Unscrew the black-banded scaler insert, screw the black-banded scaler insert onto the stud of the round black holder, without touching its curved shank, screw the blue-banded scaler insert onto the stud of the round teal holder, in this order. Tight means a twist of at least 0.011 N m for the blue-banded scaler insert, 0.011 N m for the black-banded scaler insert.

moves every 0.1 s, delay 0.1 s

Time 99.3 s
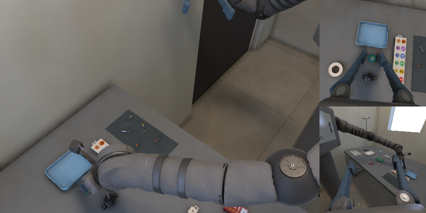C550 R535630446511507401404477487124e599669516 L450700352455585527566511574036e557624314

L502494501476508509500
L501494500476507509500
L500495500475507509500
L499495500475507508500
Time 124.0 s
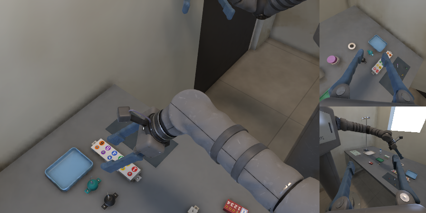C550 R535630446511507401404477487124e599669516 L469664350430571506509500600060e570609284

hold
hold
hold
hold
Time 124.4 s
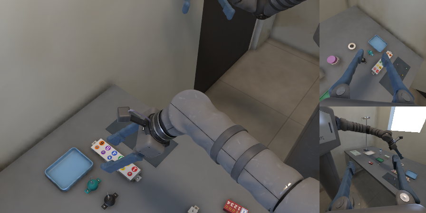C550 R535630446511507401404477487124e599669516 L469664350430571506509500600060e570609284

hold
hold
hold
hold
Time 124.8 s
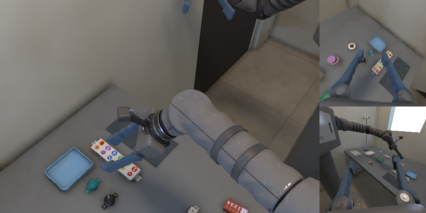C550 R535630446511507401404477487124e599669516 L469664350430571506509500600060e570609284

done
